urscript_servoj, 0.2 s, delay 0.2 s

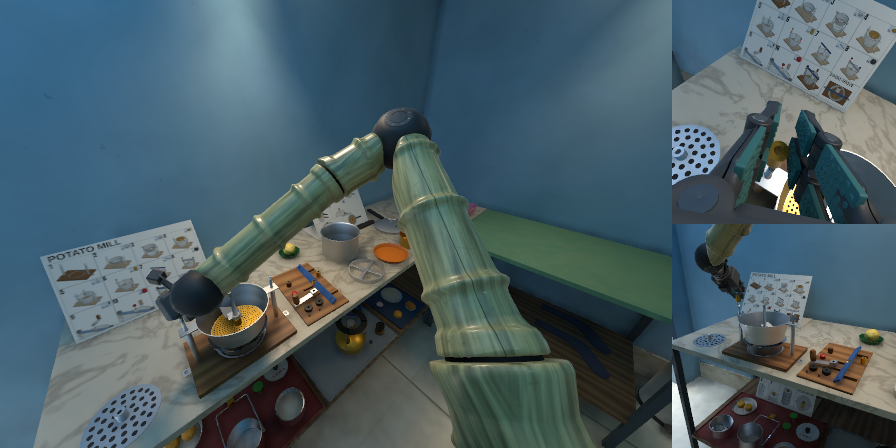R joints 128 23 55 127 41 49 105, 698 95 243, 73 37 -58, 45 -89 0, 18. Torso joints 574. Camera 129 -47 674, 77 -46 -45, -51 -86 0
servoj([2.2291, 0.4038, 0.9605, 2.2088, 0.7188, 0.8467, 1.8332])
rq_move(214)
set_torso([0.574])

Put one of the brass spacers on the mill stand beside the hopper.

servoj([2.2202, 0.4119, 0.9573, 2.2213, 0.7013, 0.8554, 1.8403])
rq_move(254)
